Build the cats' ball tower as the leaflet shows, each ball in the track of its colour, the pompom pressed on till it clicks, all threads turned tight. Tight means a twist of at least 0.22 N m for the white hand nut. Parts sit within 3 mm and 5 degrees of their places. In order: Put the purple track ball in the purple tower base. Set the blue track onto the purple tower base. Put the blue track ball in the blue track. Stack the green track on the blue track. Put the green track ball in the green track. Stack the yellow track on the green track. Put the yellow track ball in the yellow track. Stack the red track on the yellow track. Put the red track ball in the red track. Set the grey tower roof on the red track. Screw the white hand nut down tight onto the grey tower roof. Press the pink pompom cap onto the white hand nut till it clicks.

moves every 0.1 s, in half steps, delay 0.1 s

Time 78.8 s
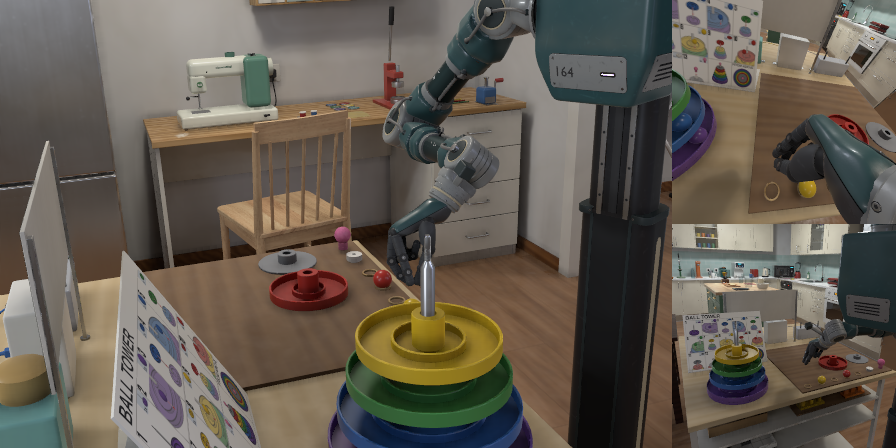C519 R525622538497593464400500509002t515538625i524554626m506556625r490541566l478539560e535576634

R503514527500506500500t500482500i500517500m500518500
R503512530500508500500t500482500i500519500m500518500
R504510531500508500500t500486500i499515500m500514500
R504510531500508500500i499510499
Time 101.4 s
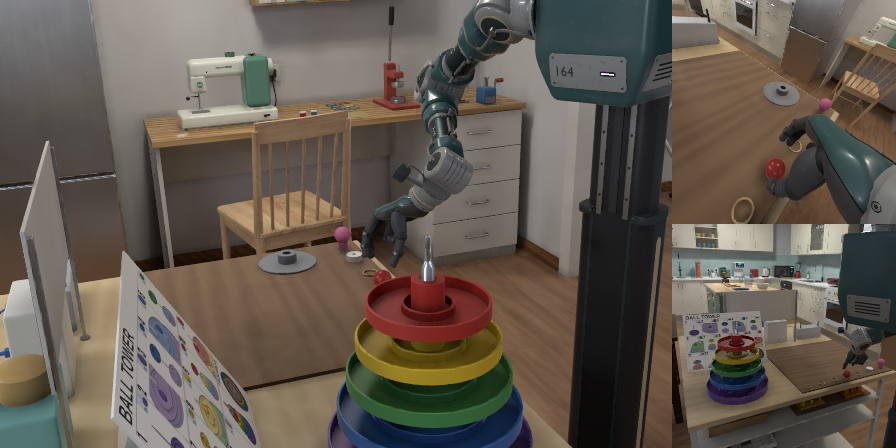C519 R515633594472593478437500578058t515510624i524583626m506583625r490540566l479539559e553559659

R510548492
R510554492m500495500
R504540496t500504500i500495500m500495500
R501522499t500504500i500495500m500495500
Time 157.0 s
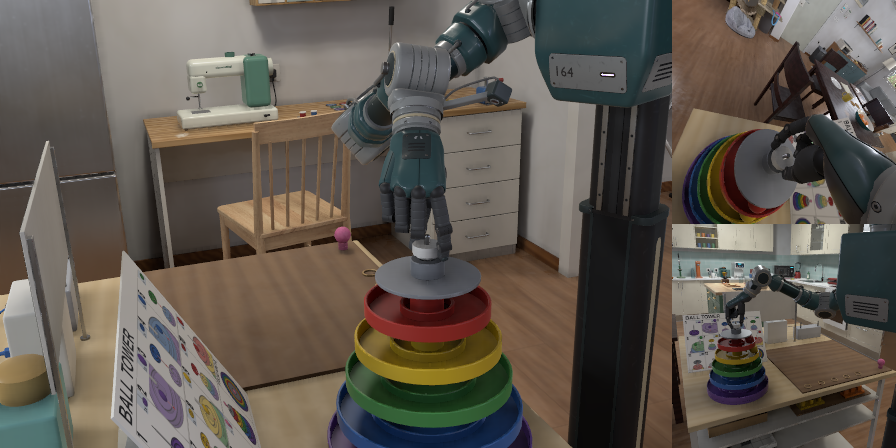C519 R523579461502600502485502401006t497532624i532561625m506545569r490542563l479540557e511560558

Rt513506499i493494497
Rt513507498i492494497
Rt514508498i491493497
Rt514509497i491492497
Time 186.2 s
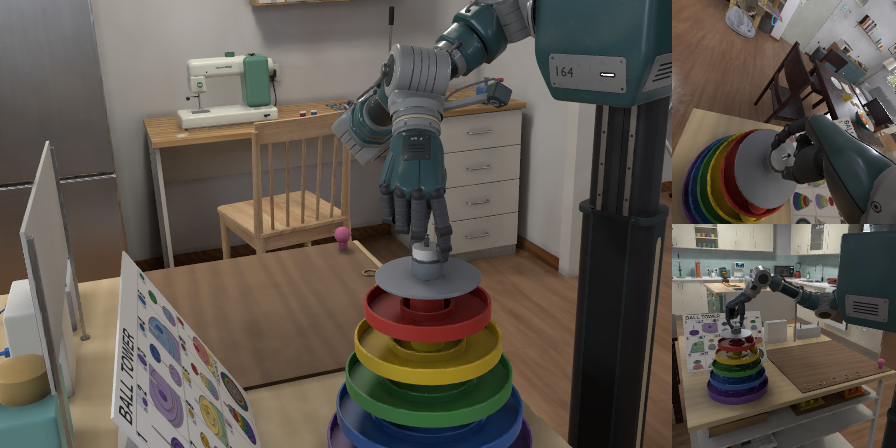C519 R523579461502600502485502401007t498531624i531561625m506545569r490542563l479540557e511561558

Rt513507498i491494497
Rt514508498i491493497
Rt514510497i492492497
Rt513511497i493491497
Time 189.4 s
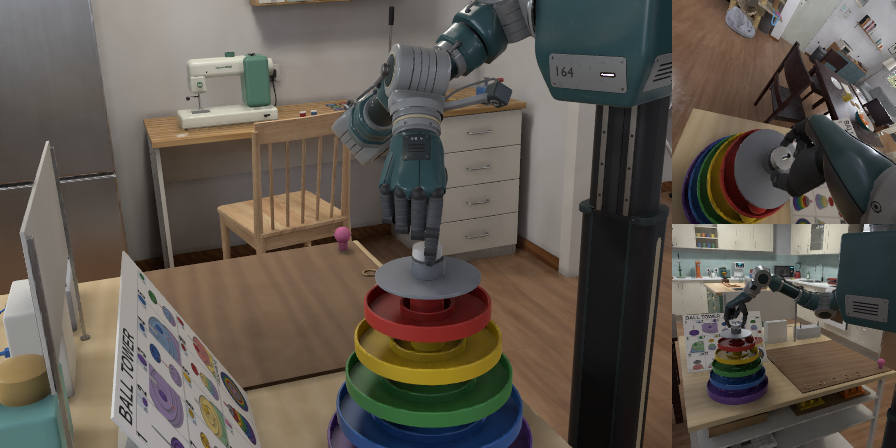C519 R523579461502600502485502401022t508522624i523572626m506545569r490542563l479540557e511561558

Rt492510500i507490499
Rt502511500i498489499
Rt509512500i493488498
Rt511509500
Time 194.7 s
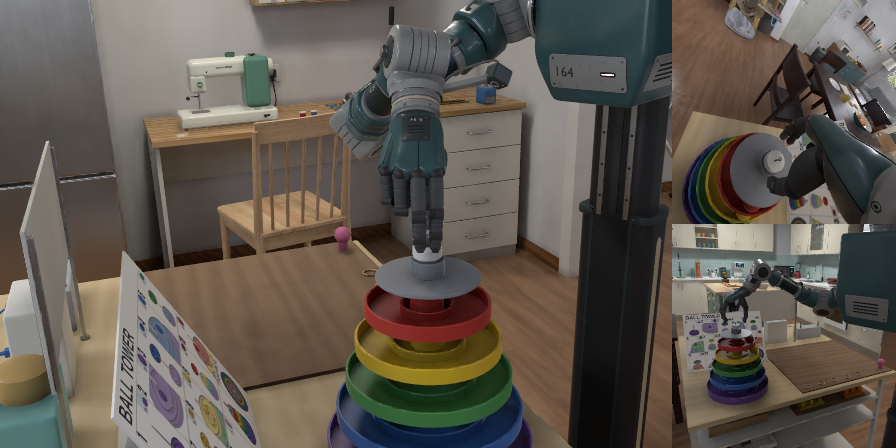C519 R523574460502600502485502401053t515516624i523583626m506584625r490540566l479539559e510558557

R503508500t500505500i500499500m500499500r500500499
R503508500t500499500i500499500m500499500r499500500
R503508500t500501500i500497500m500498500r500501500
R503508500t501508499i500491499m500492499r500500498l500500499
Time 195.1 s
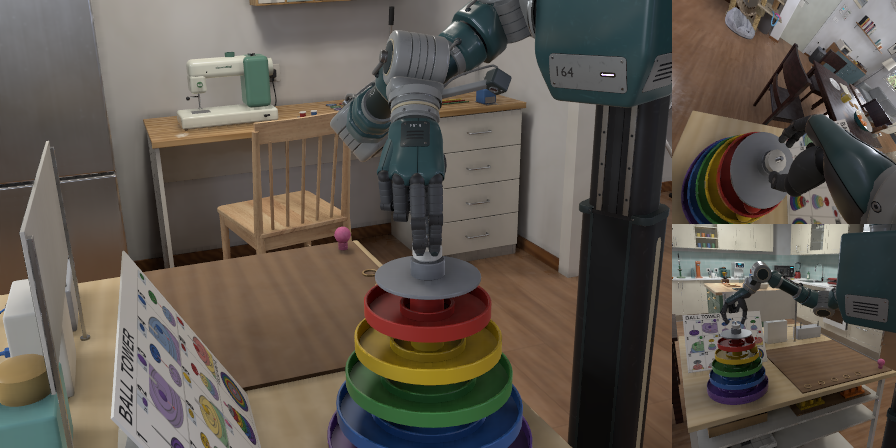C519 R523576460502600502485502401046t515517624i524579626m506579625r490540566l479539559e510559557

R503508500t500501500i500497500m500497500r501500500l500500501
R501508501t500499500m500499500r500500501
R501508501r500500501l500500501
R503508500
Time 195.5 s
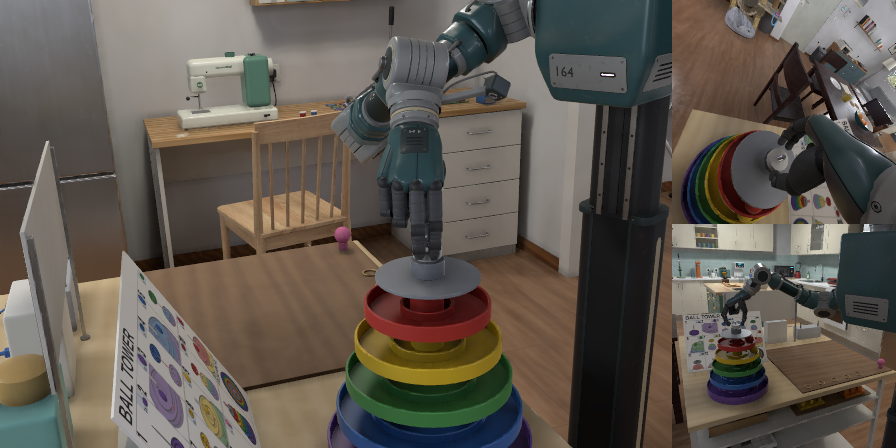C519 R522577460502600502485502401041t515519624i524575626m507576625r490540566l479539560e510560558

R503508500
R501508499
hold
hold
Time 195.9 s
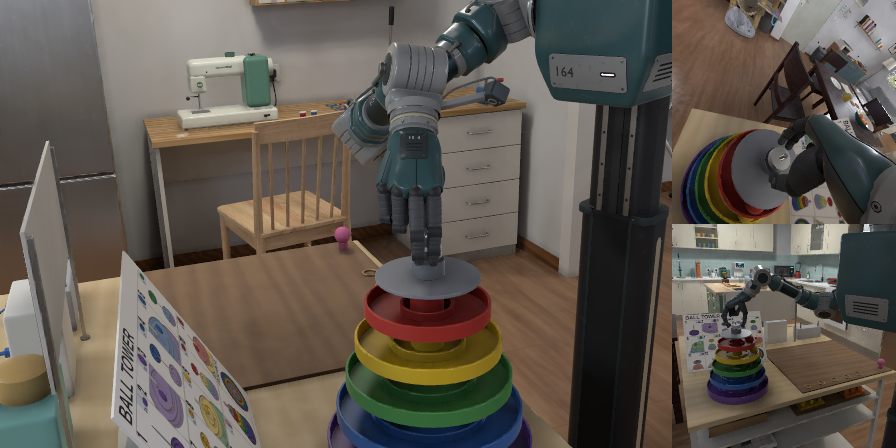C519 R522579460502600502485502401042t515518624i524575626m507576625r490540566l479539560e511560558

hold
hold
hold
R504498501
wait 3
Rt500505500i500494500m500495500
hold
Rt500505500i500494500m500495500
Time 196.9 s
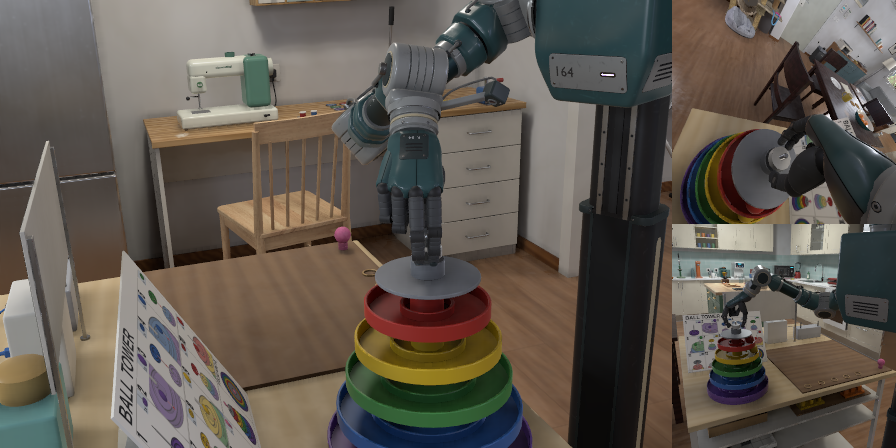C519 R522579460502600502485502401035t515521624i524571626m506572625r490540566l479539560e511560558

Rt500504500i500494500m500495500
Rt500499500i500494500m500495500
Ri500499500m500495500
Rt500507499i499495499m500497499
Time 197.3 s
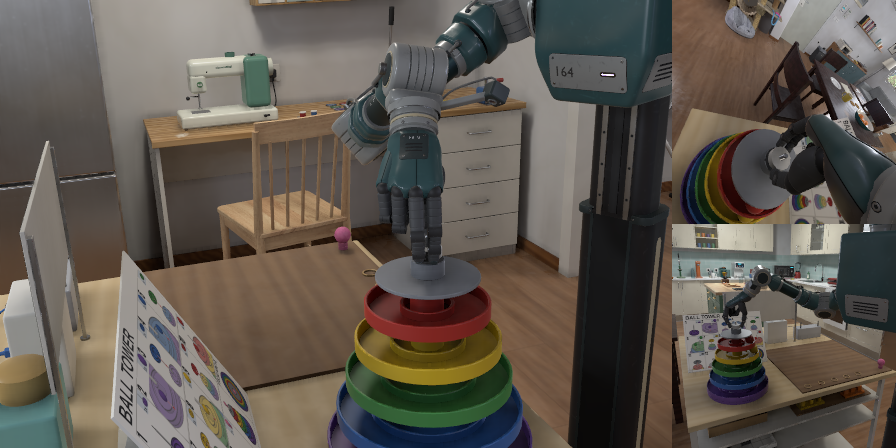C519 R522579460502600502485502401031t515521624i524568626m507567626r490540566l479539560e511560558

Rt502522495i499489497m499492497r500500498l500500498
Rt503534489i498483495m499487494r500500497l501500497
Rt503526492i498486496m499489496
Rt503526492i498484495m500488495r500500497l501501497
Rr500500497
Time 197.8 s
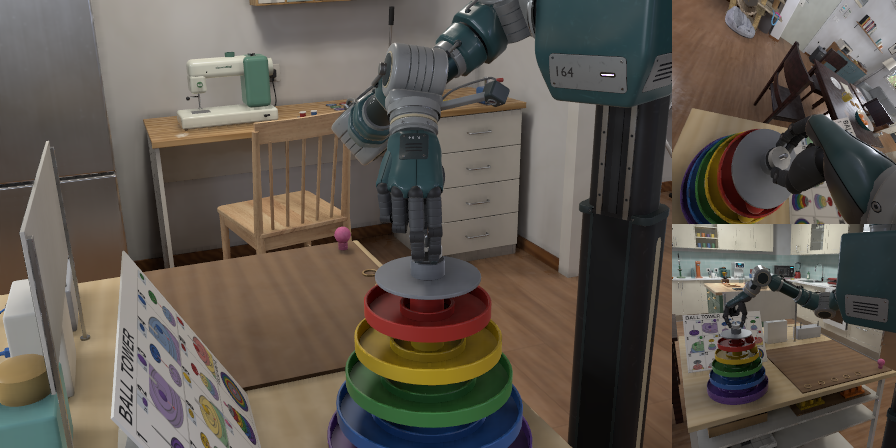C519 R522579461502600502485502401027t515525624i524568626m506567625r490540563l479539557e511560558

Rl501500498
R503498500r500500497l500500498
hold
Rr500501497l500500498
hold
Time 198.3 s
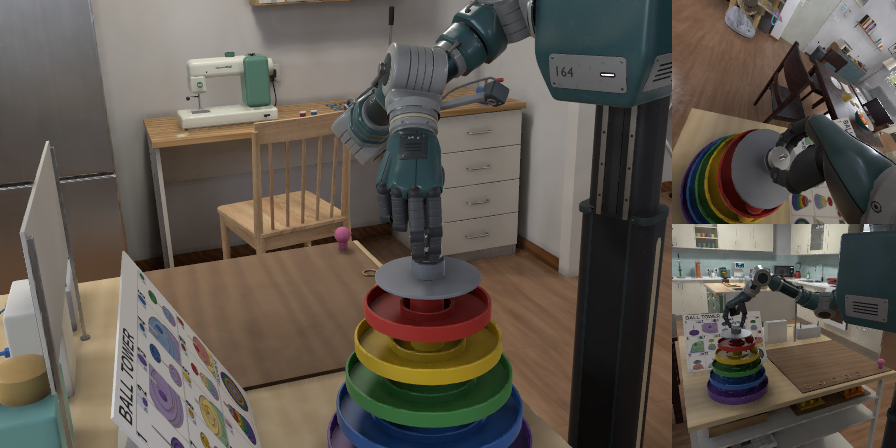C519 R522579460502600502485502401027t515525624i524568626m506567625r490540558l479540553e511560558

Rl500501498
Rr499501498
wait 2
R503498500500506500500r500502499l500501499
R503498500500518500500
R503498500500526500500
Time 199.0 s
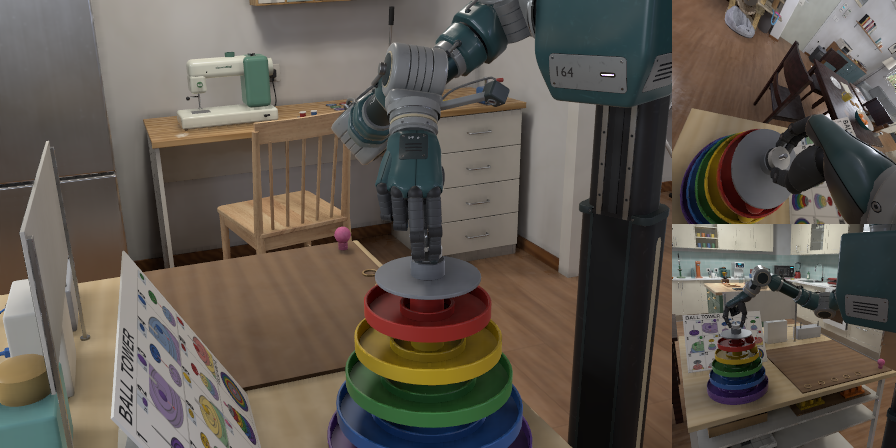C519 R522579460502600502482502402027t515525624i525567626m507567625r490542556l478541551e511561558

R503498500500530500500t505528490i497483495m499487495
R503498500500530500500t507532488i497482494m499485494
R501498501500530500500t509535486i496481493m499483493
R500498500500524500500t510537485i496480493
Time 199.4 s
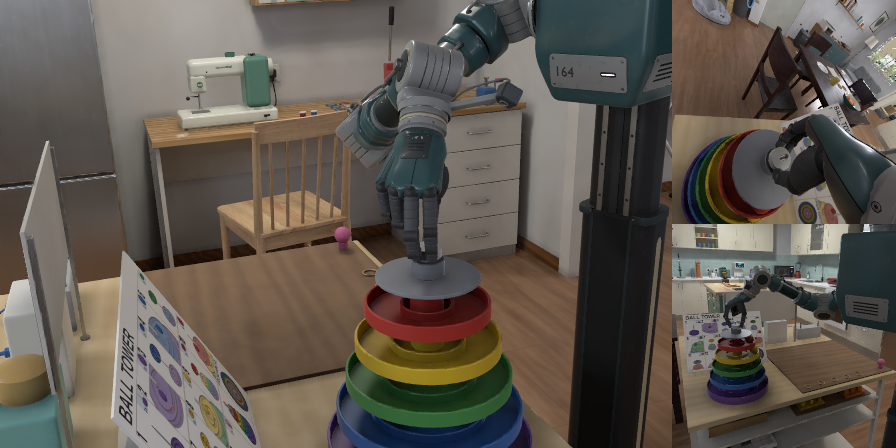C519 R522579460502600502465502406027t512525624i525566626m507567625r490543556l478542551e513562556

R500498500499516501500m499482492
R501498501499510501500m498482493
R500498500500508500500
R500498500500508500500
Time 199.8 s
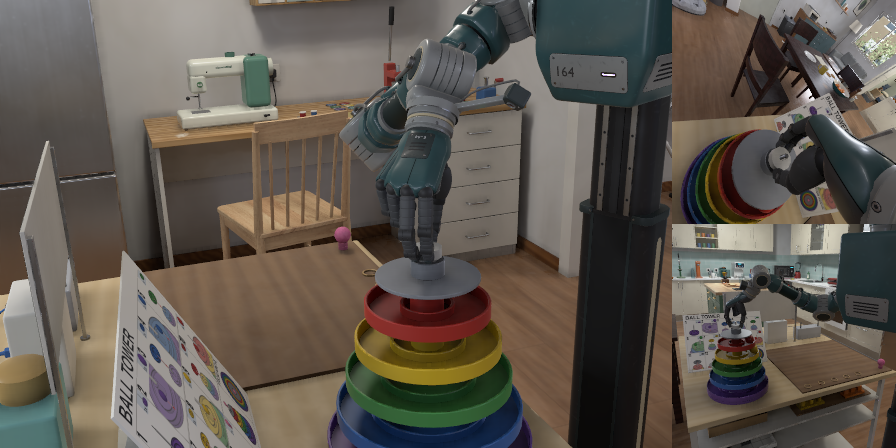C519 R522579460502600501454502411026t512525624i524567626m507567625r490543556l478542551e514563555

R500498500500508500500t512537485
R500498500500506500500
R500498500500506500500
R503498500500508500500
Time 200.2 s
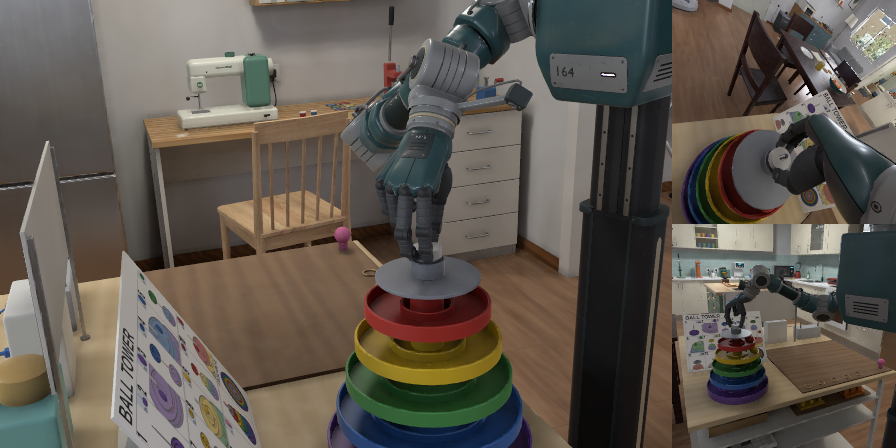C519 R522579461503600501450502413026t513525624i524567626m505566625r490543556l478542551e514563555

R504498498500508500500
R504498498500506500500
R503498500499506501500
R503498500499510501500
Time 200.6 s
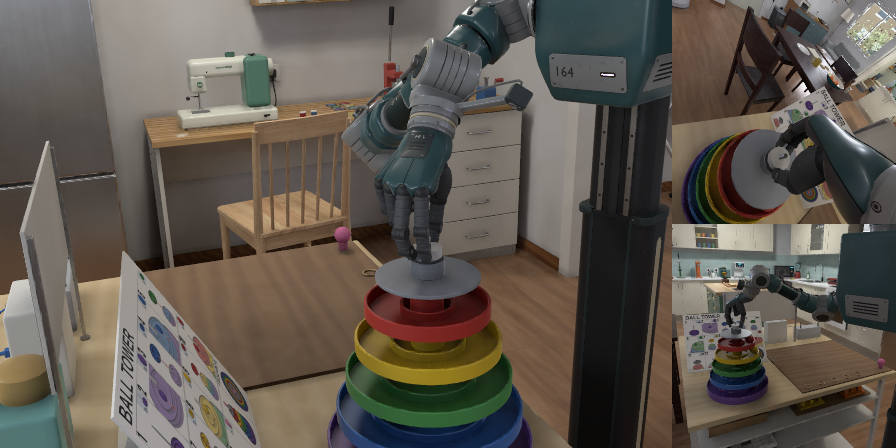C519 R522579461503600501447502415026t513525624i525567626m505565625r490543556l478542551e515563554

R503498500500514500500
R504498498500516500500
R503498497500512500500t512537484i496479492m500485493
R503498500500508500500
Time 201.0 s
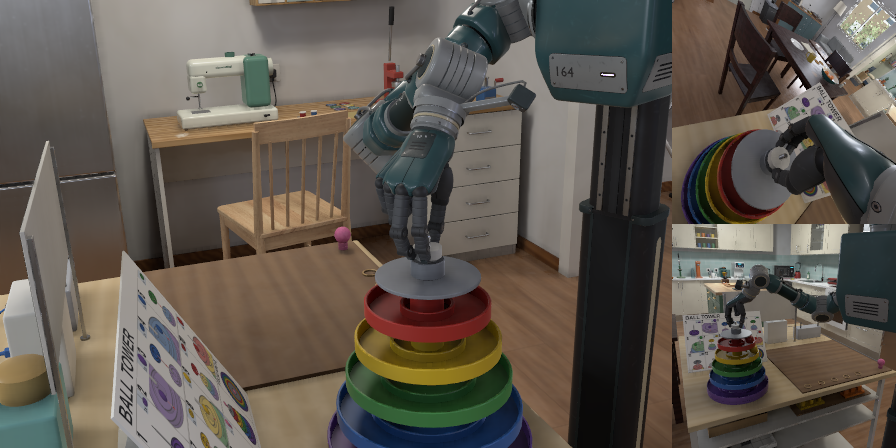C519 R522579461502600500440502420026t512525624i525566626m505565625r490543556l478542551e516563553

R501498499500508500500
R501498499500508500500
R501498499501508501500
R504498498500508500500e497494494
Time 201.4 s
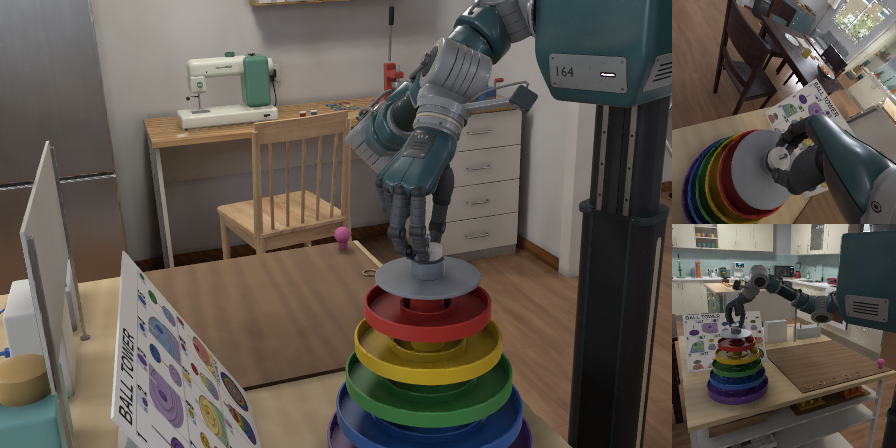C519 R522579461503600501437502422026t513525624i524567626m505565625r490543556l478542551e516564552

R504498498500508500500e496492496
R504498498500506500500t514537485m501486494e497494497
R504498498500506500500e498494496
R504498498500508500500e498496496
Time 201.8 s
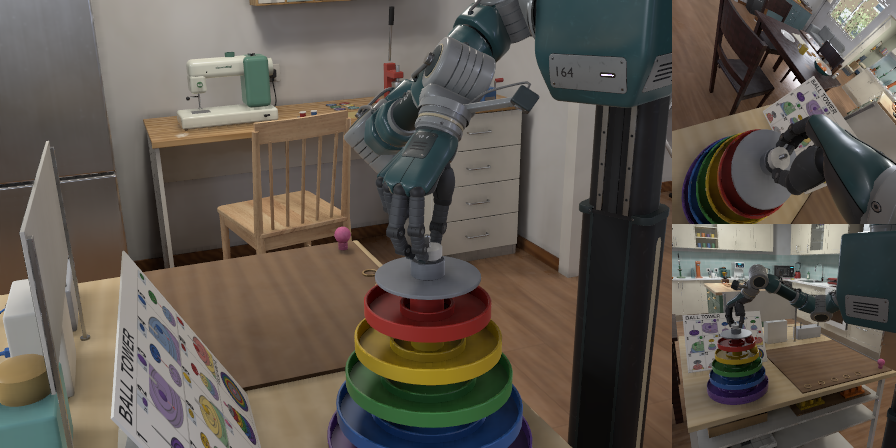C519 R522579461503600501434502425026t513525624i524567626m505565625r490543556l478542551e516562552

R504498498500508500500e500496494
R503500500500498500500e499500501
hold
hold
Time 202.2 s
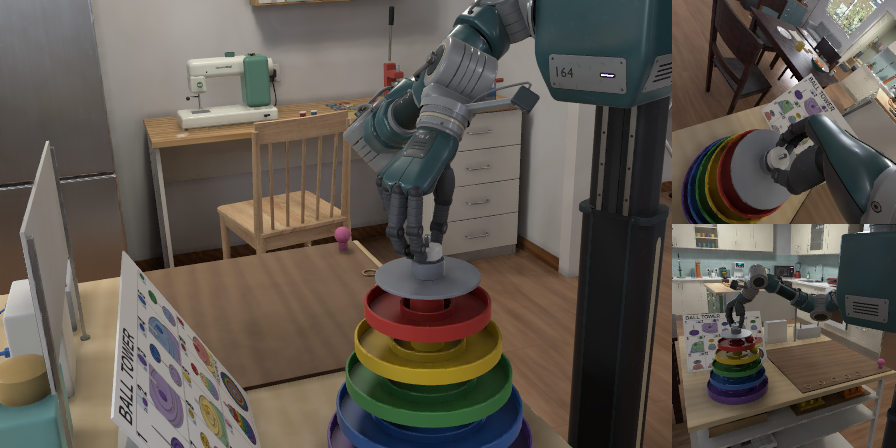C519 R522579461503600501434502425026t514525624i524567626m506565625r490543556l478542551e515562552

hold
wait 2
R504498498500508500500
R504498498500512500500
hold
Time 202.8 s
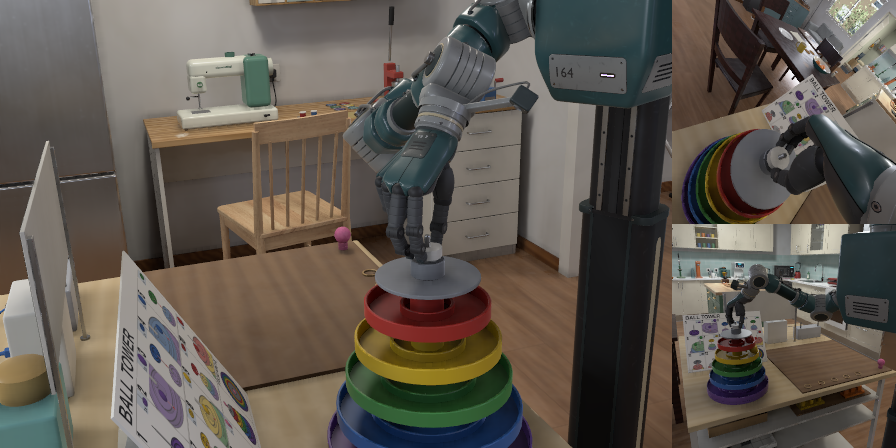C519 R522579461503600501431502427026t514524624i524567626m506565625r490543556l478542551e516562551

hold
Rt510529490i497483495m500489496
Rt504510498i499494499m500496499
Rt500499500i500501500m500501500
R504498498t500499500i500501500m500501500
Rt501499500i500502500m500502500
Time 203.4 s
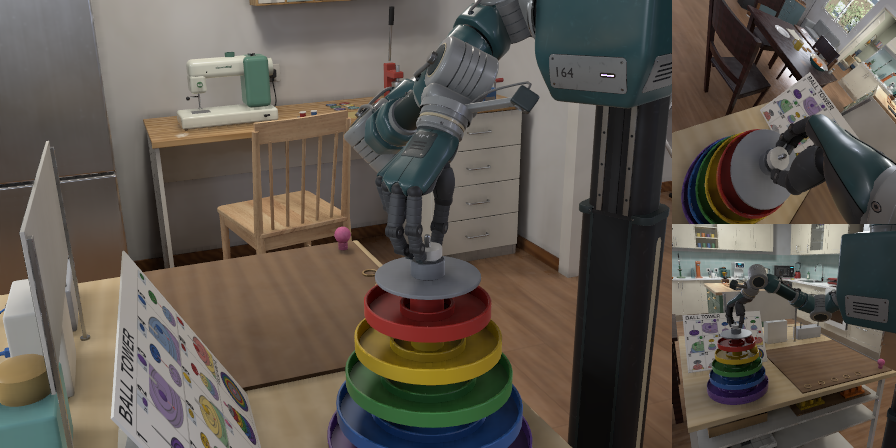C519 R522579461503600500430502428028t514523625i524567626m506566625r490543556l478542551e516562551

R506496500t501499500i500502500m500502500
R506484500t502496500i500506500m500506500r500499501l500499501e490482496
R504470501t502491499i500510499m500513499r500499502e477464495
R503458503t501489499i499512499m500517499r500498506l501498505e470450494
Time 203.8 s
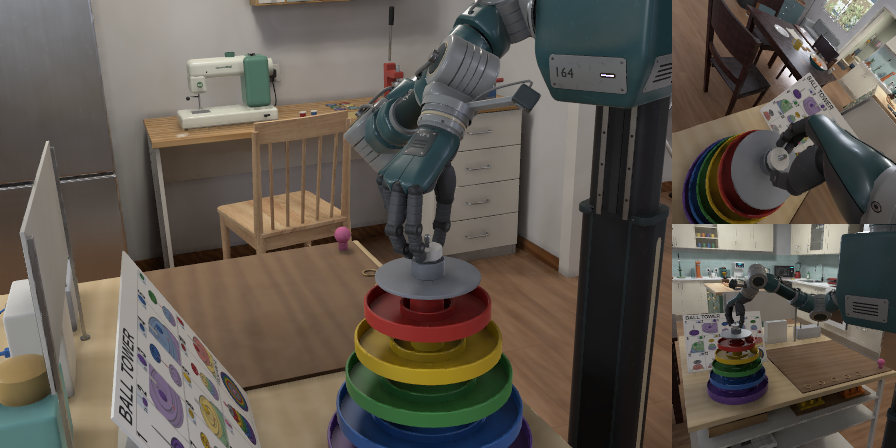C519 R522578461503600500430502429034t514520625i524571626m506569625r490543556l478541551e515561551

R503458503t500493500m500510500r500499504l501499504e474452493
R503472500r500497504e484468494
R503488500m500499501r500499505l501499503
hold
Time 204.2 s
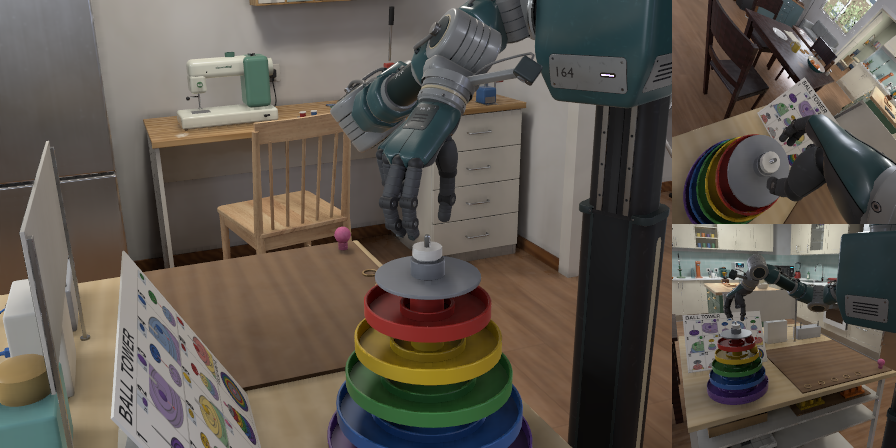C519 R522570461503600500430502429057t515511624i523582625m506583625r490540562l479540555e510552549

Rl500499503
R500500506t500499500i500501501m500501500
R488504535501502501500r500500501
R474508568500508500500i500501500l500501501
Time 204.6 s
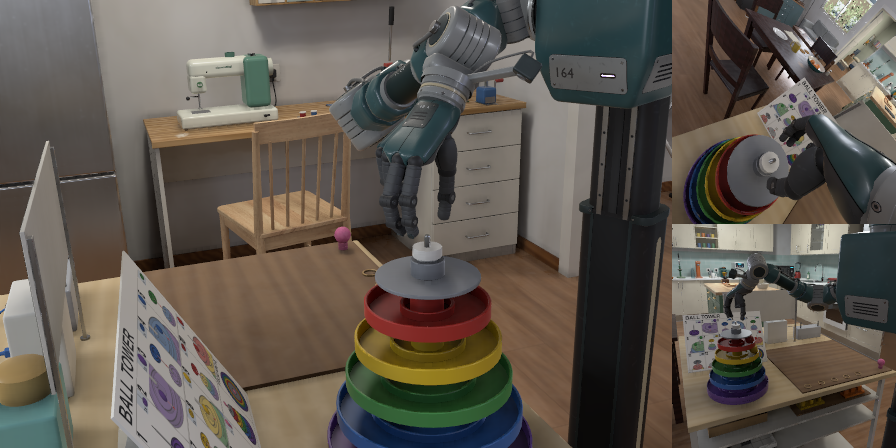C519 R522570461503600500430502429057t515510624i523583625m506583625r490540565l478538559e509553551

R465514592500516500500
R464518602500522500500
R468524606500528500500e482520589
R471528606501530499500e486518590
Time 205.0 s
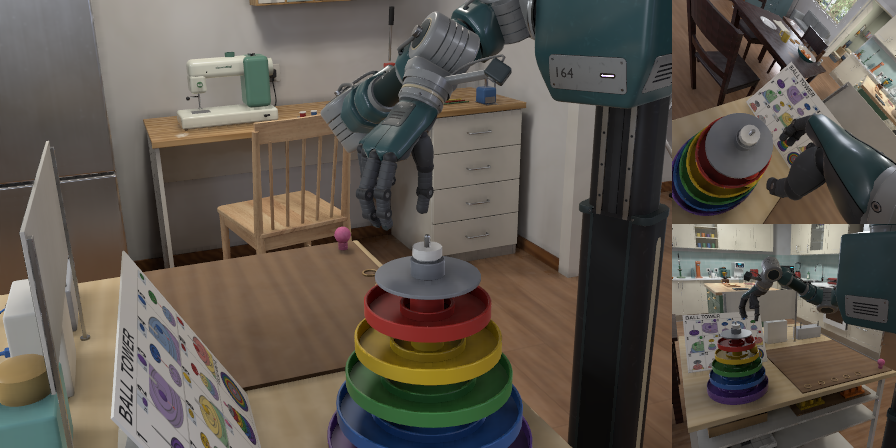C519 R515572478503600500423502436058t515510624i523584625m506584625r490540566l478539559e506557564

R475532605503532500500e492518590
R478536604503532500500e496516591
R480536606501532501500
R481536607500532500500
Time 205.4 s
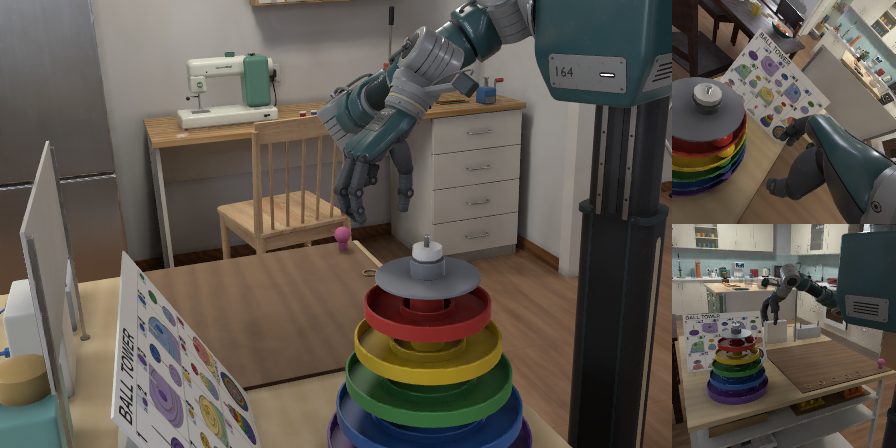C519 R510579500502600500411502454059t515510624i523584625m506584625r490540566l478539560e504560583

R482536606501530499500
R482538606503530500500
R484538604503532500500
R485538605501532499500e516478604
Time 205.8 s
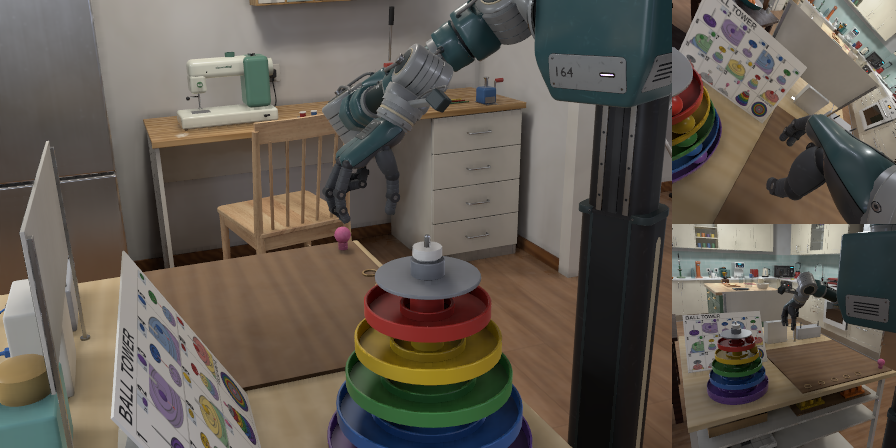C519 R505587525502600500403502477059t515510624i523584625m506584625r490540566l478539560e506562609

R485538605501532499500e516466607
R485538605500532500500e521456605
R484538604501532501500e522446598
R484538604503530500500e523434594
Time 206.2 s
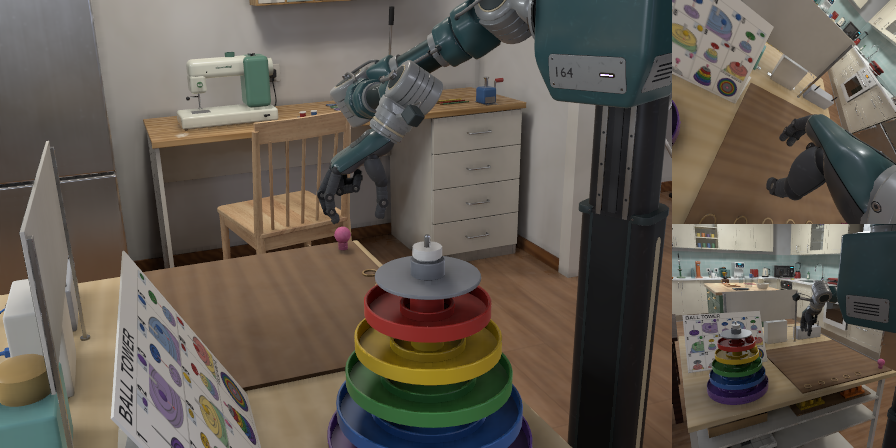C519 R502595546502600499400502500059t515510624i523584625m506584625r490540566l478539560e511553630

R485538605501530499500e521420587
R490534607501532499500
R491532608501532499500
R491530608501532499500
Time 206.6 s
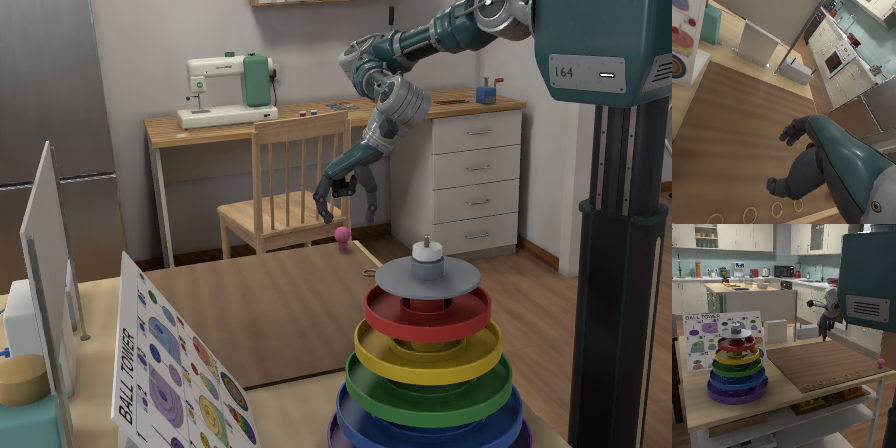C519 R498602569501600500402502522059t515510624i523584625m506584625r490540566l478539560e514536645

R493530609501532499500
R497528611501532499500
R497528611501532501500
R497528611503532500500
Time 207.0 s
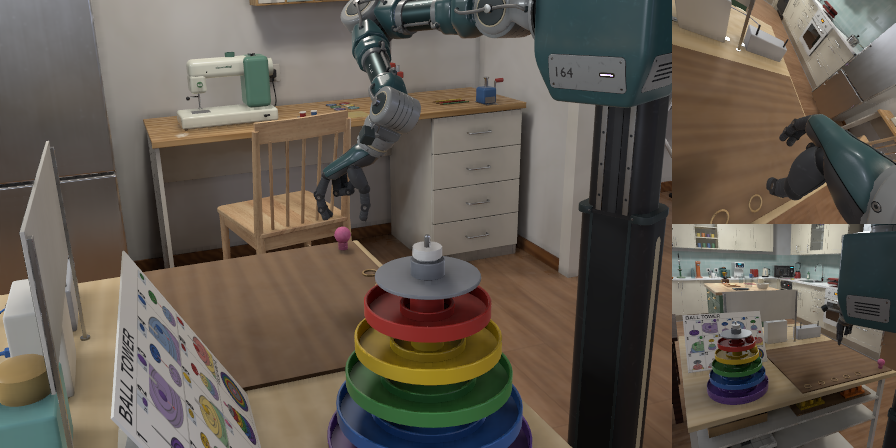C519 R497608591501600500410501543059t515510624i523584625m506584625r490540566l478539560e516514650

R497528611501532499500
R498528609501530499500
R498528609500530500500
R498530609501532499500
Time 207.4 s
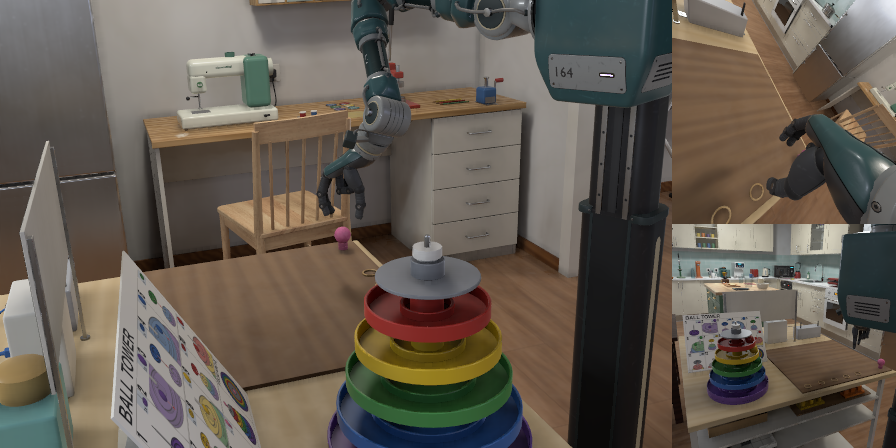C519 R495614614501600500421501561059t515510624i523584625m506584625r490540566l478539560e517501649

R497532608503532500500
R497536605503530500500
R498536598503524500500
R498534585500518500500
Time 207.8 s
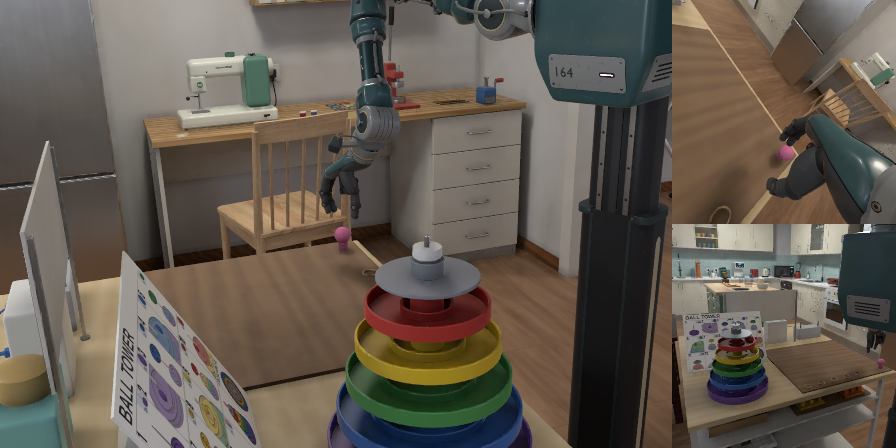C519 R494620636500600500436500577059t515510624i523584625m506584625r490540566l478539560e517498649

R500534565500512500500
R501534547
R501522523
R502508507
